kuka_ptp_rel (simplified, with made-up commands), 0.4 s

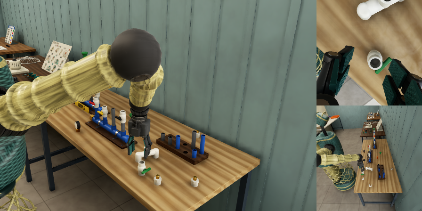R joints 161 60 1 133 -80 -56 25, 500 -402 112, 1 2 -100, 35 -94 -1, 60. Torso joints 537. Base. Camera -258 -1084 720, 74 57 -36, 62 -78 3

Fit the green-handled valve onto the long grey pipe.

PTP_REL {A1 -0.54, A2 0.43, A3 -0.77, A4 -0.38, A5 -1.47, A6 0.40, A7 0.64}
SET_torso({t1 -1.0})
